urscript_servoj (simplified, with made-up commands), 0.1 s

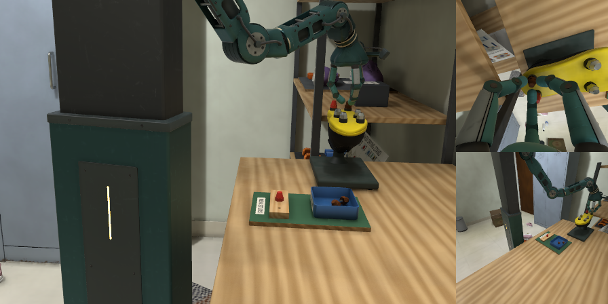R joints 44 30 84 7 -68 170, 486 -367 1019, 8 -6 -99, -83 55 -10, 19, tips 0 -18 152, 15 9 152, -15 9 153. Torso joints 814. Base. Camera -880 -432 1207, 93 28 -25, 29 -96 1
servoj([0.7615, 0.5193, 1.4611, 0.1275, -1.1911, 2.9673])
rq_move(223)
set_thumb([0.000, -0.018, 0.152])
set_index([0.015, 0.009, 0.152])
set_middle([-0.015, 0.009, 0.153])
set_torso([0.814])
set_base([0.000, 0.000, 0.0000])

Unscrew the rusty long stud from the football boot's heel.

servoj([0.7606, 0.5138, 1.4462, 0.1248, -1.1691, 2.9696])
set_thumb([0.000, -0.017, 0.153])
set_base([0.000, 0.000, 0.0001])
